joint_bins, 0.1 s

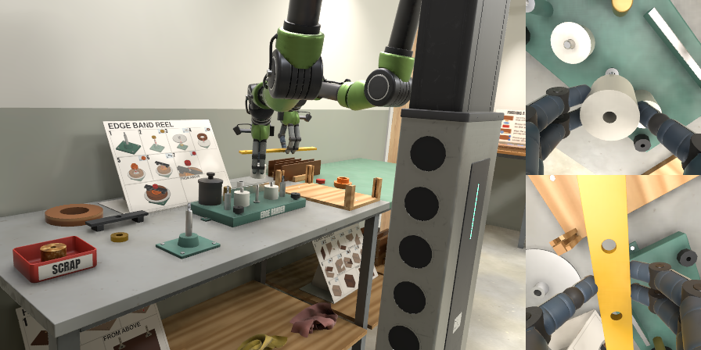R joints 10 3 94 -9 -57 -166, 540 -321 181, 0 0 -100, -93 37 0, 23, tips 0 -21 144, 12 20 146, -12 20 146. L joints -37 10 78 10 -49 164, 482 -103 144, 0 0 -100, 65 -76 0, 36, tips 0 26 144, 12 -28 146, -12 -28 146. Torso joints 837. Base. Camera -390 882 380, 64 -74 -19, -75 -66 5

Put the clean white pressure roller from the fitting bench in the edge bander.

128 128 128 128 128 128 17 128 128 128 128 128 128 128 128 128 128 129 126 128 129 127 44 128 128 129 128 128 128 128 129 127 128 128 128 128
